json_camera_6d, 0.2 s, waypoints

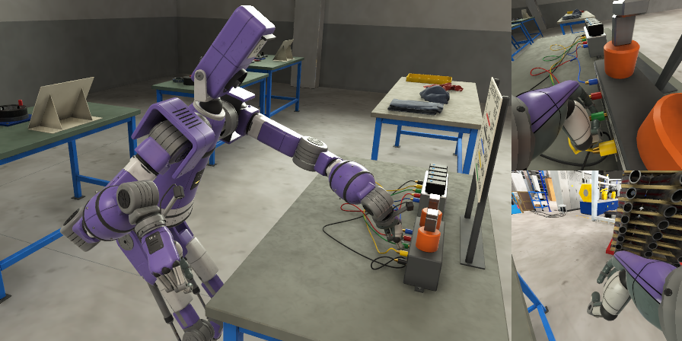R -136 241 945, 47 80 37, 13 35 -93, 10, tips 18 29 106, 18 65 108, 6 43 74, -10 40 66. L 454 242 1390, 35 93 12, -27 23 -93, 3, tips 16 -34 106, 18 -58 108, 7 -45 63, -10 -44 56. Base. Camera 739, 3 -94 -35
{"right": {"position": [-0.136, 0.241, 0.945], "rotation": [0.872, -0.486, -0.063, 0.130, 0.353, -0.927], "gripper": 0.010, "thumb": [0.018, 0.029, 0.106], "index": [0.018, 0.065, 0.108], "middle": [0.006, 0.043, 0.074], "ring": [-0.010, 0.040, 0.066]}, "left": {"position": [0.454, 0.242, 1.390], "rotation": [0.895, -0.295, -0.334, -0.273, 0.229, -0.934], "gripper": 0.003, "thumb": [0.016, -0.034, 0.106], "index": [0.018, -0.058, 0.108], "middle": [0.007, -0.045, 0.063], "ring": [-0.010, -0.044, 0.056]}, "base": [0.000, 0.000, 0.000]}

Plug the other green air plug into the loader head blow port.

{"right": {"position": [-0.135, 0.241, 0.945], "rotation": [0.872, -0.486, -0.062, 0.131, 0.353, -0.926], "gripper": 0.010, "thumb": [0.018, 0.029, 0.106], "index": [0.018, 0.065, 0.108], "middle": [0.006, 0.043, 0.074], "ring": [-0.010, 0.040, 0.065]}, "left": {"position": [0.462, 0.242, 1.385], "rotation": [0.902, -0.306, -0.305, -0.240, 0.233, -0.942], "gripper": 0.000, "thumb": [0.020, -0.050, 0.098], "index": [0.021, -0.042, 0.098], "middle": [0.007, -0.045, 0.063], "ring": [-0.010, -0.044, 0.056]}, "base": [0.000, 0.000, 0.000]}
